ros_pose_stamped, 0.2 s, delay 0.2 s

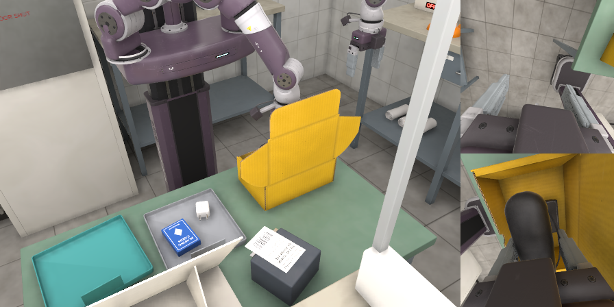R 439 113 945, 0 0 -100, 100 -1 0, 69. L 339 475 1050, 0 0 -100, 0 -100 0, 94. Base. Camera 1130 -380 1579, -72 33 -61, 46 88 -7
right_pose: {position: {x: 0.4391, y: 0.1129, z: 0.9449}, orientation: {x: 0.711, y: 0.703, z: -0.001, w: 0.002}}
right_gripper: {position: 0.0685}
left_pose: {position: {x: 0.3392, y: 0.4749, z: 1.0501}, orientation: {x: 1.000, y: 0.000, z: -0.001, w: 0.001}}
left_gripper: {position: 0.0940}
base: {forward: 0.0000, left: 0.0000, turn_left: 0.000}

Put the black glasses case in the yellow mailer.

right_pose: {position: {x: 0.4400, y: 0.1126, z: 0.9389}, orientation: {x: 0.711, y: 0.703, z: -0.001, w: 0.002}}
right_gripper: {position: 0.0590}
left_pose: {position: {x: 0.3392, y: 0.4751, z: 1.0500}, orientation: {x: 1.000, y: 0.000, z: -0.001, w: 0.001}}
base: {forward: -0.0001, left: 0.0001, turn_left: 0.000}
